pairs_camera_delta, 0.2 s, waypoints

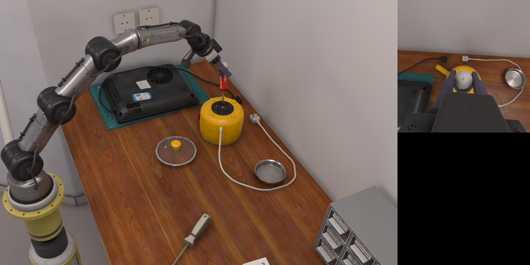R 91 -216 1537, 50 39 77, 42 67 -61, 33. Camera 1934, 3 -73 -69

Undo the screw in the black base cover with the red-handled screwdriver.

position x=+1 y=+0 z=-1 rotation rx=+0.3 ry=+12.7 rz=+12.6 grip=-33
